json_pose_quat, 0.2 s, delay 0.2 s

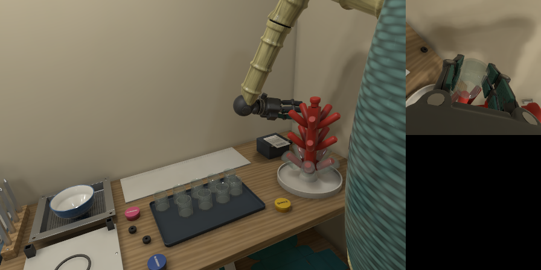R 613 -539 263, -51 -82 -24, -67 21 71, 50. Camera 72 430 673, 70 -58 -42, -67 -74 -9
{"arm": {"position": [0.613, -0.539, 0.263], "rotation": [0.612, 0.625, -0.481, 0.060], "gripper": 0.050}}

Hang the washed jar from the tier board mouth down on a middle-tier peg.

{"arm": {"position": [0.603, -0.533, 0.251], "rotation": [0.614, 0.625, -0.478, 0.056], "gripper": 0.041}}
